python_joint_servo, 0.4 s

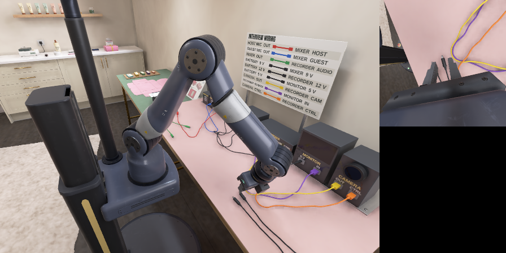R joints 50 43 91 19 65 -146, 355 -250 880, 4 42 -91, 99 -10 0, 29. Torso joints 495. Base. Camera -43 -600 1429, 38 77 -51, 89 -45 -1
arm.servo_j([0.879, 0.747, 1.591, 0.339, 1.143, -2.545])
arm.gripper.move(0.029)
torso.move(0.495)
base.move(0.000, 0.000, 0.000)

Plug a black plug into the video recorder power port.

arm.servo_j([0.882, 0.823, 1.597, 0.352, 1.067, -2.578])
